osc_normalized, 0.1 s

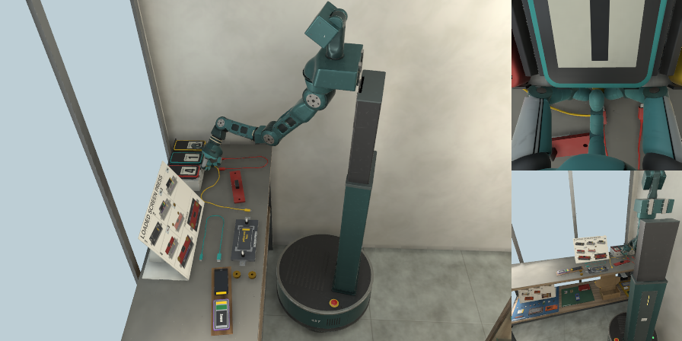R 599 -27 19, 18 7 -98, -33 -93 -13, 18, tips 0 -17 136, 18 10 136, 12 -7 123. Base. Camera -140 1567 1646, 22 -69 -69, -96 -26 -5

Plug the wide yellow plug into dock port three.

[-0.005, 0.000, 0.014, 0.000, 0.000, 0.000, 0.59, 0.000, -0.010, 0.006, 0.013, 0.004, -0.001, 0.000, 0.000, 0.000, 0.000, 0.000, 0.000]
